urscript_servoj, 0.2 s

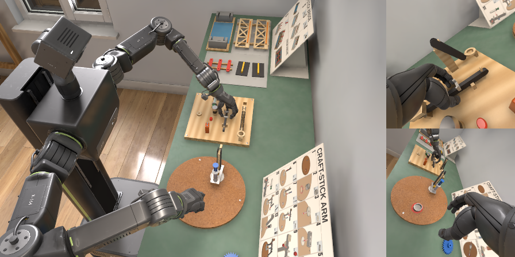R joints 135 67 -130 111 -60 52 156, 478 -240 197, 0 0 -100, 56 83 0, 47, tips 13 10 104, 20 69 106, 5 69 105, -9 34 55, -18 33 50. L joints 98 70 -117 110 58 -38 60, 525 294 27, 0 -17 -98, -100 1 0, 28, tips 13 -19 104, 20 -60 105, 5 -60 105, -8 -34 56, -18 -33 50. Torso joints 655. Base. Camera 604 -599 1014, -16 62 -77, 98 20 -5
servoj([2.3481, 1.1667, -2.2611, 1.9336, -1.0521, 0.9027, 2.7265]) # right
rq_move(108) # right
set_thumb([0.013, 0.010, 0.104]) # right
set_index([0.020, 0.069, 0.106]) # right
set_middle([0.005, 0.069, 0.105]) # right
set_ring([-0.009, 0.034, 0.055]) # right
set_little([-0.018, 0.033, 0.050]) # right
servoj([1.7047, 1.2286, -2.0501, 1.9231, 1.0210, -0.6641, 1.0387]) # left
rq_move(166) # left
set_thumb([0.013, -0.019, 0.104]) # left
set_index([0.020, -0.060, 0.105]) # left
set_middle([0.005, -0.060, 0.105]) # left
set_ring([-0.008, -0.034, 0.056]) # left
set_little([-0.018, -0.033, 0.050]) # left
set_torso([0.655])
set_base([0.000, 0.000, 0.0000])

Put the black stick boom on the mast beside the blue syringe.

rq_move(107) # right
servoj([1.6955, 1.2269, -2.0516, 1.9234, 1.0049, -0.6575, 1.0510]) # left
rq_move(163) # left
set_thumb([0.013, -0.018, 0.104]) # left
set_ring([-0.008, -0.034, 0.055]) # left
set_little([-0.018, -0.033, 0.051]) # left
set_base([0.000, 0.000, 0.0001])
